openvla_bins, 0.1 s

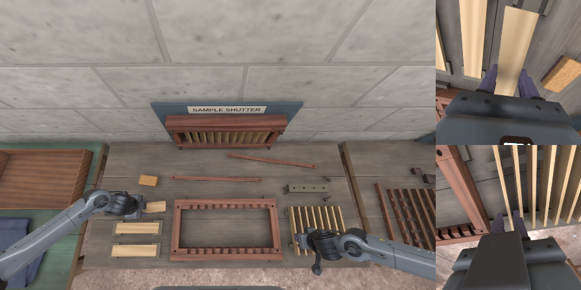R 356 399 761, 0 36 93, 100 0 0, 23. L -349 297 834, 4 39 92, -9 -92 39, 45. Base. Head 0 69. Camera 942, 0 -36 -93

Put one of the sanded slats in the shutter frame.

128 128 128 128 128 128 63 145 128 121 123 128 118 95 128 128 128 128 128
